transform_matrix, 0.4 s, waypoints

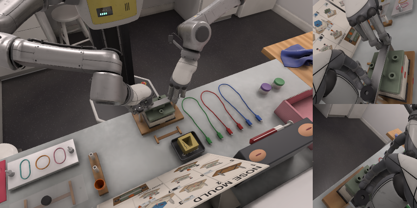R 592 -72 114, -2 1 -100, -30 95 1, 34, tips 15 26 134, 25 75 135, 6 76 135, -11 43 71. L 590 80 114, -1 1 -100, -68 73 1, 34, tips 14 -26 134, 26 -76 136, 6 -75 135, -11 -43 71. Base. Camera 1002 -200 716, -53 26 -81, 42 91 1
right matrix: -0.953 -0.302 -0.018 0.592 -0.302 0.953 0.010 -0.072 0.014 0.015 -1.000 0.114; gripper: 0.034; thumb: 0.015 0.026 0.134; index: 0.025 0.075 0.135; middle: 0.006 0.076 0.135; ring: -0.011 0.043 0.071
left matrix: -0.731 -0.683 -0.011 0.590 -0.683 0.731 0.010 0.080 0.001 0.015 -1.000 0.114; gripper: 0.034; thumb: 0.014 -0.026 0.134; index: 0.026 -0.076 0.136; middle: 0.006 -0.075 0.135; ring: -0.011 -0.043 0.071
base: 0.000 0.000 0.000

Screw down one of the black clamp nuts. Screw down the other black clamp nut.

right matrix: -0.418 -0.908 -0.020 0.592 -0.908 0.419 -0.013 -0.071 0.020 0.013 -1.000 0.114; thumb: 0.014 0.026 0.134; middle: 0.006 0.075 0.135
left matrix: 0.014 -1.000 -0.002 0.591 -1.000 -0.014 0.003 0.079 -0.003 0.002 -1.000 0.114; gripper: 0.033; thumb: 0.014 -0.027 0.134; index: 0.026 -0.075 0.136; ring: -0.011 -0.044 0.071
